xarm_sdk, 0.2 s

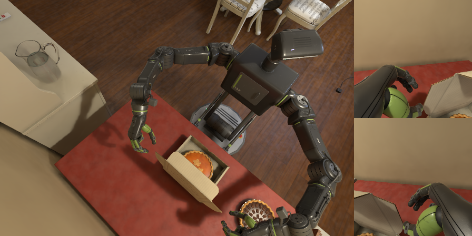R 658 -149 229, 1 72 -70, 100 1 2, 31, tips 16 24 124, 23 70 125, 6 69 125, -10 40 66, -22 39 59. L 654 260 225, 2 -70 -71, -100 -1 -1, 31, tips 15 -24 124, 23 -70 125, 6 -70 125, -10 -40 66, -22 -39 59. Base. Camera 796 25 1005, -36 -21 -91, -66 74 10
right.set_servo_cartesian([658.2, -149.3, 229.0, 178.3, -45.8, 91.8])
right.set_gripper_position(270)
right.move_thumb(15.5, 24.0, 124.2)
right.move_index(23.3, 69.8, 125.1)
right.move_middle(5.8, 69.4, 125.2)
right.move_ring(-10.0, 39.9, 66.0)
right.move_little(-21.6, 39.1, 59.2)
left.set_servo_cartesian([653.6, 259.7, 224.5, -178.8, -44.8, -90.3])
left.set_gripper_position(274)
left.move_thumb(15.4, -24.2, 123.9)
left.move_index(23.4, -70.2, 125.3)
left.move_middle(6.1, -70.1, 125.0)
left.move_ring(-10.0, -40.4, 66.0)
left.move_little(-21.6, -39.4, 59.0)
base.move(0.0, 0.0, 0.0)

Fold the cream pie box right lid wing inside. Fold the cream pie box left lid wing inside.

right.set_servo_cartesian([659.4, -150.1, 216.5, 182.9, -45.3, 88.6])
right.set_gripper_position(268)
right.move_thumb(15.5, 24.2, 123.8)
right.move_middle(6.1, 69.2, 124.9)
right.move_ring(-10.0, 39.8, 65.3)
right.move_little(-21.5, 39.1, 59.2)
left.set_servo_cartesian([654.5, 260.3, 211.8, -183.5, -44.2, -86.9])
left.set_gripper_position(271)
left.move_thumb(15.4, -24.1, 124.0)
left.move_index(23.4, -70.1, 125.3)
left.move_middle(6.1, -69.7, 124.8)
left.move_ring(-10.0, -40.5, 65.4)
left.move_little(-21.4, -39.4, 59.0)
base.move(0.0, -0.1, 0.0)
